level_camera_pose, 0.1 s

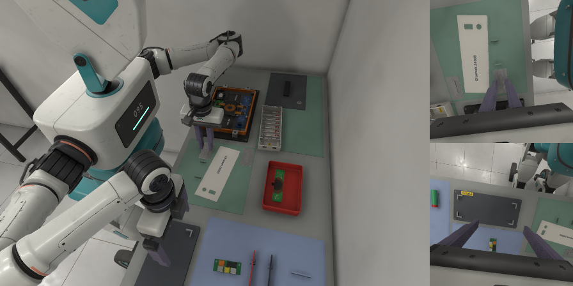R -137 612 255, 0 100 0, 25 0 97, 128. L -75 688 601, 0 100 0, -97 0 25, 23. Base. Camera 1519, -5 75 66, 100 6 0
R466653314500600500525500597128 L481672400500600500403500525023 B500500500

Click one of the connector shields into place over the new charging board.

L481675400500600500403500526023
